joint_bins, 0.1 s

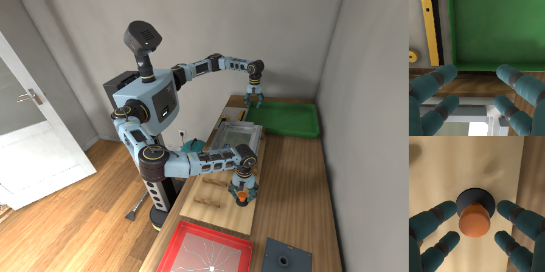R joints 85 41 -99 79 89 -78 38, 546 -238 62, -1 -1 -100, 100 -1 -1, 38, tips 18 -27 131, 19 28 131, -19 27 131, -19 -27 131. L joints 92 60 -88 93 -89 94 33, 505 316 179, 0 0 -100, 100 0 0, 38, tips 19 27 131, 19 -27 131, -19 -27 131, -19 27 131. Torso joints 734. Base. Camera 623 -715 756, -33 72 -61, 94 33 -11

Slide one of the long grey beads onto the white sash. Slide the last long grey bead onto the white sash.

137 129 127 131 134 122 130 87 128 128 128 128 128 128 128 128 128 128 128 128 128 124 128 128 128 127 132 87 128 128 128 128 128 128 128 128 128 128 128 128 128 128 128 128
